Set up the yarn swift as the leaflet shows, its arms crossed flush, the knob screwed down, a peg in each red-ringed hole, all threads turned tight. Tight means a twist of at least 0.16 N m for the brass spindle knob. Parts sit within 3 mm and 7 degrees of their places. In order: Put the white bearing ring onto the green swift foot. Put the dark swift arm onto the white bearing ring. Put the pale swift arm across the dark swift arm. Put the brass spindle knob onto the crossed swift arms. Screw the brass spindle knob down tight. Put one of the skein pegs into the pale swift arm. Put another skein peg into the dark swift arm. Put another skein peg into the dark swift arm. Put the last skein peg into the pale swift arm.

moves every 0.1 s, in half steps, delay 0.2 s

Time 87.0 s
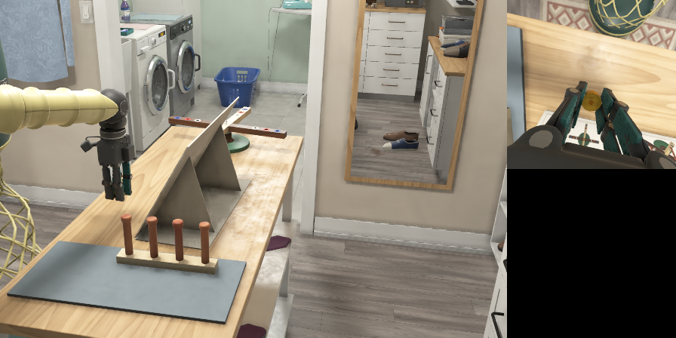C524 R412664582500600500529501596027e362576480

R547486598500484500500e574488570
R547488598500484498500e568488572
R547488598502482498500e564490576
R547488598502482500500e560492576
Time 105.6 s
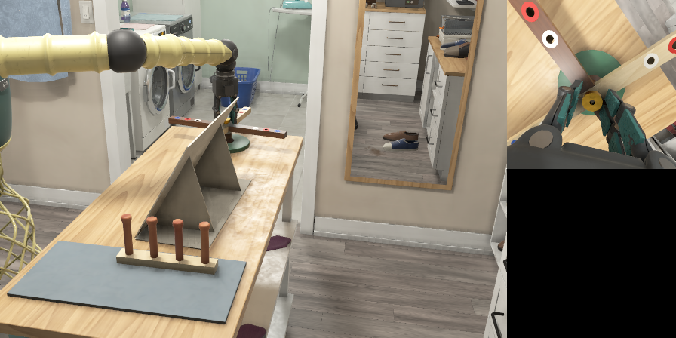C524 R476659714500600500591500541042e417581613

R502504502500400498500
R504502500500400500500
R504502500498398500500
R502504500498398500500
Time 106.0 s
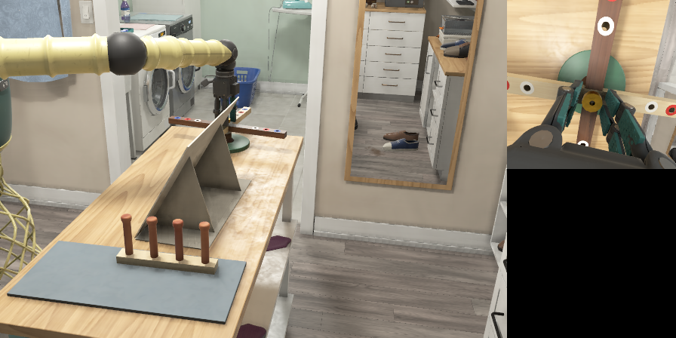C524 R477659714500600500538500593042e417583613

R502504502500400500500
R502504500500416500500
R502504500500454500500
hold
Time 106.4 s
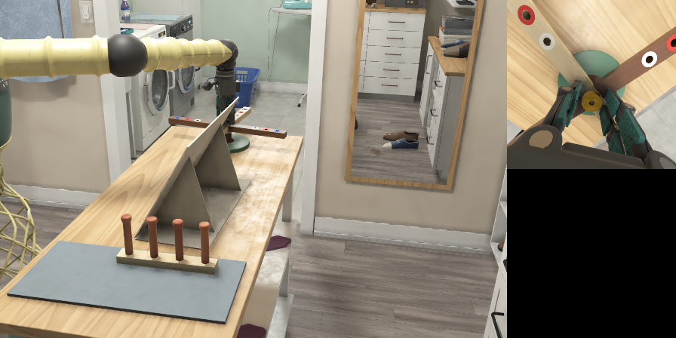C524 R477659714500600500455500589042e417584612

hold
R502504500500502500460
R502504500500500500460
R504504500500500500461
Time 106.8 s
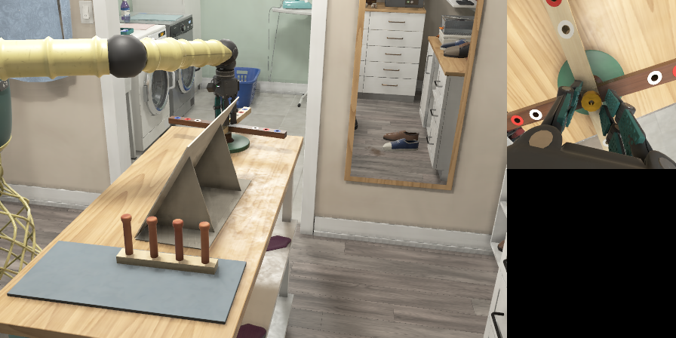C524 R477659714500600500444500583042e417584612

hold
R504504500500504500500
R504504500500534500500
R504504500500574500500
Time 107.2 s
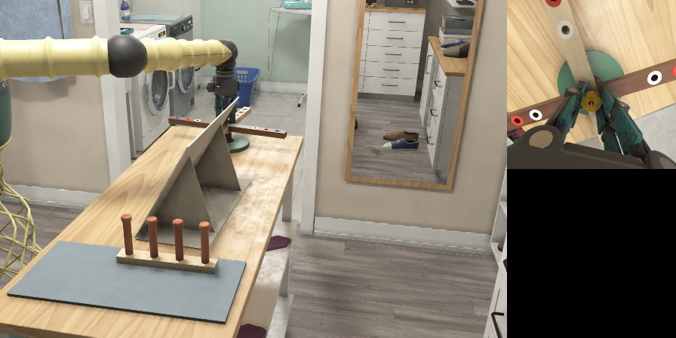C524 R476659714500600500444500583029e417584612

R504504500500596500500
R504504500500602502500
R504504500500602502500
R504504500500602500500
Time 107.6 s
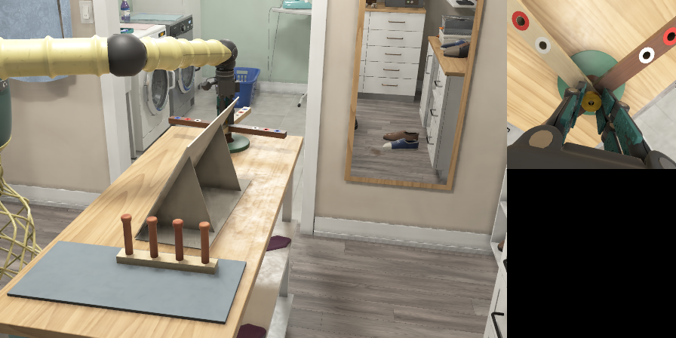C524 R476659714500600500497500600029e417583613

R504504498500602500500
R504506498500602500500
R504506498500602500500
R504506498502602500500
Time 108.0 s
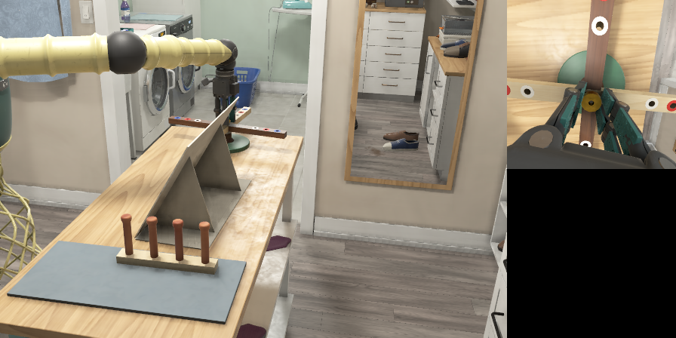C524 R476659714500600500567500574029e417582613

R502506498502602500500
R502506498500602500500
R502506496500600502500
R502506496500600502500
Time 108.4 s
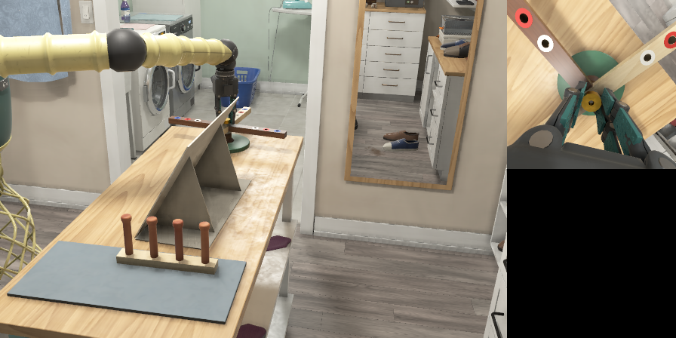C524 R477659714500600500599500516029e417581614

R502506496500602502500
R500506498500602502500
R500506498500602502500
R500506498500602502500
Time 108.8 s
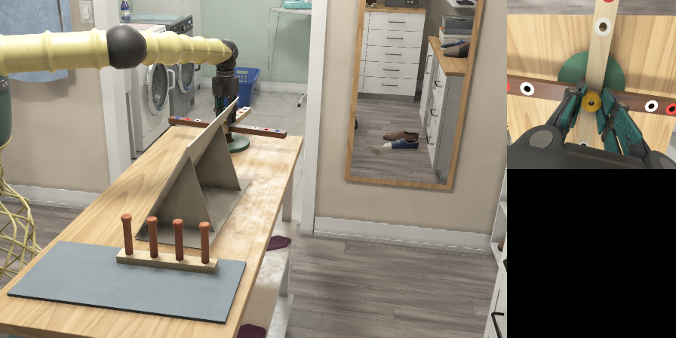C524 R477659714500600500583500444029e417579614

R500506498502602502500
R500506498502602502500
R500506498502600502500
R500506498500600502500
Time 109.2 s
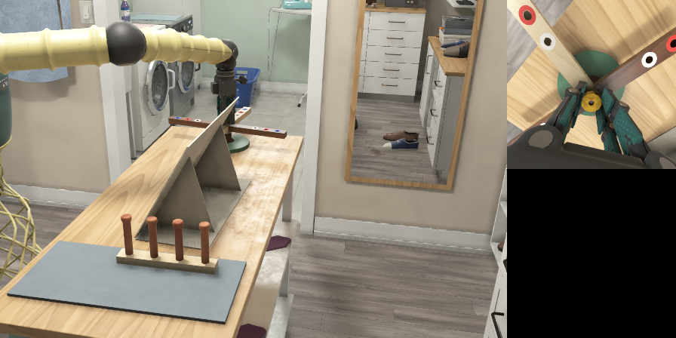C524 R477659714500600500520500402029e416577615

R500506500500602502500
R500506500500602500500
R500506500500602500500
R500506500502602502500
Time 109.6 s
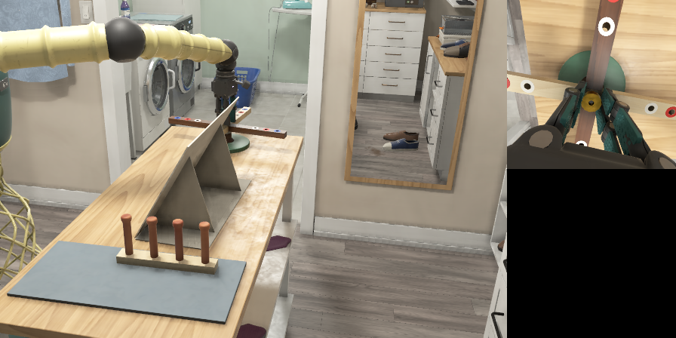C524 R477659714500600500439500421029e416573616

R500506500502600500500
R500506502500578500500
R502506502500538500500
hold
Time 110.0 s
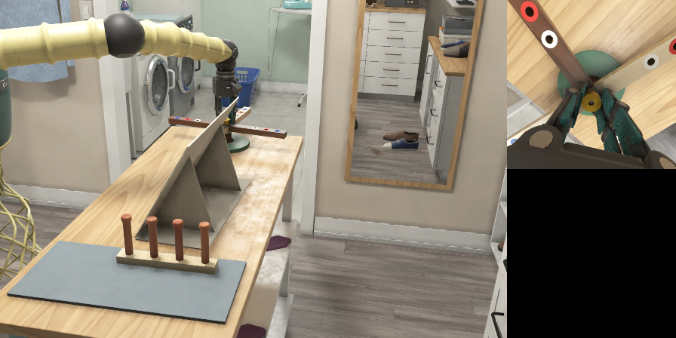C524 R477659714500600500403500476029e416571616

hold
R502506502500500500513
hold
hold
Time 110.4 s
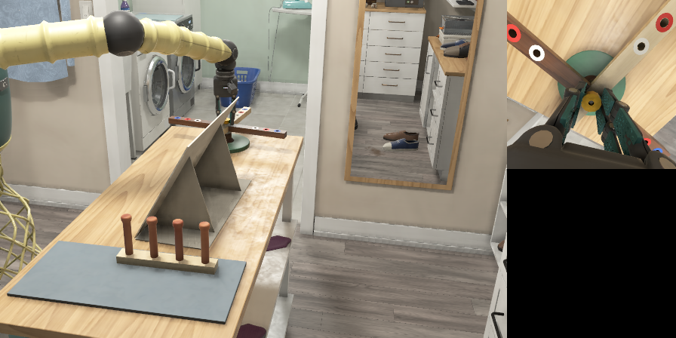C524 R477659714500600500400500492029e415570617

hold
R502502500500492500500
R502502500500456500500
R502504500500420500500
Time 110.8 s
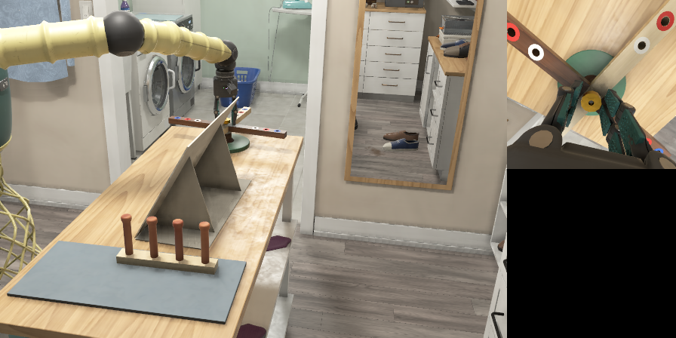C524 R477659714500600500400500492042e415570617

R504504500500404500500
R504504500498400500500
R504502500498398500500
R502504500500400500500
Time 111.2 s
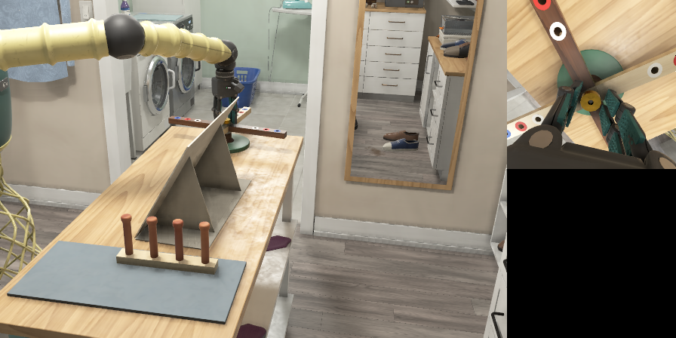C524 R477659714500600500422500437042e416573616

R502504500500400500500
R502504500500400500500
R504504500500400500500
R504504500500400500500
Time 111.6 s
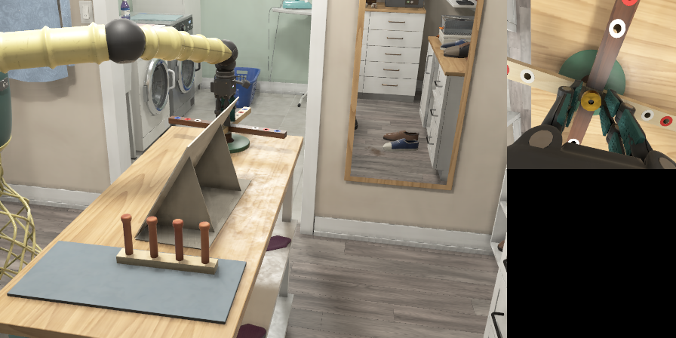C524 R477659714500600500478500402042e416575615

R502504500500400500500
R502504500500398500500
R502504502500400500500
R502504502500400500500
